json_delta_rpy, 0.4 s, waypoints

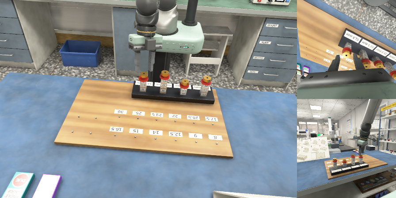R 495 -65 133, 25 0 -97, -49 86 -13, 42. Base. Camera 1186 -27 579, -76 -2 -65, -6 100 5

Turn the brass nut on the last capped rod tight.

{"arm": {"position": {"x": 1.9, "y": -0.4, "z": 3.8}, "rotation": {"roll": -6.3, "pitch": 8.5, "yaw": 46.6}}, "base": {"forward": 0.0, "left": 0.1, "turn_left": 0.0}}
